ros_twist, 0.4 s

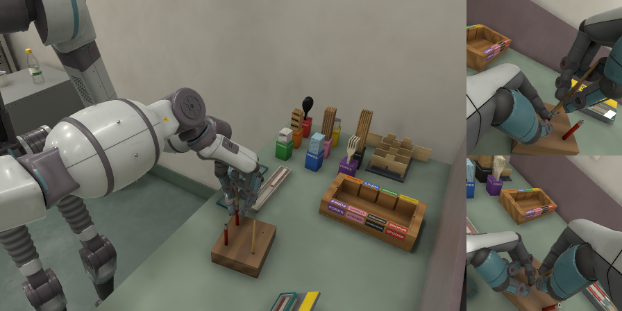R 558 299 152, -2 1 -100, 82 57 -1, 0, tips 21 46 153, 25 69 155, 9 56 79. L 552 309 86, 43 -75 -50, -86 -50 0, 0, tips 22 -47 153, 25 -70 154, 9 -56 79. Camera 976 -158 706, -56 59 -58, 73 68 0

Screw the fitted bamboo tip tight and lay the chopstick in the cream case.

right_twist: {linear: {x: -0.002, y: -0.001, z: 0.001}, angular: {x: 0.00, y: -0.03, z: -1.67}}
right_gripper: {position: 0.000}
right_thumb: {thumb_x: -0.002, thumb_y: -0.011, thumb_z: 0.003}
right_index: {index_x: -0.004, index_y: 0.013, index_z: 0.005}
right_middle: {middle_x: 0.000, middle_y: 0.000, middle_z: 0.000}
left_twist: {linear: {x: 0.000, y: 0.000, z: 0.000}, angular: {x: 0.00, y: 0.00, z: 0.00}}
left_gripper: {position: 0.000}
left_thumb: {thumb_x: 0.000, thumb_y: 0.000, thumb_z: 0.000}
left_index: {index_x: 0.000, index_y: 0.000, index_z: 0.000}
left_middle: {middle_x: 0.000, middle_y: 0.000, middle_z: 0.000}
